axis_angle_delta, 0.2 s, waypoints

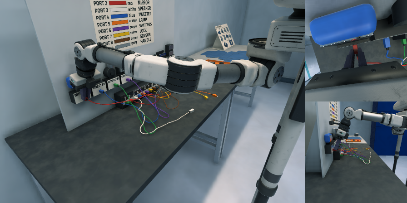R 829 380 166, 37 0 -93, 0 -100 0, 12. Base. Camera 159 731 497, 57 -68 -47, -78 -62 -4

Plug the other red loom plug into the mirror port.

position: -0.1 -0.1 0.1; rotation: 0.06 -0.97 0.23 0.3; gripper: 2.7
base: 0.0 0.0 0.0
